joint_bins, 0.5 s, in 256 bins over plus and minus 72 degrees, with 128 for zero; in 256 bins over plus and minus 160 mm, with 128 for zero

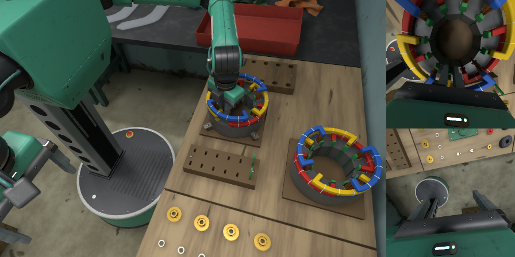R joints 10 123 5 127 -54 82 -147, 373 -397 361, 0 0 -100, 0 -100 0, 110. L joints 76 28 -84 102 -102 91 133, 554 74 97, -1 -1 -100, 87 -49 0, 12. Torso joints 585. Base. Camera 679 -437 729, -26 53 -81, 94 32 -9

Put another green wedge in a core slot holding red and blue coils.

128 128 128 128 128 128 128 255 128 128 128 128 128 128 128 63 128 128 128 128
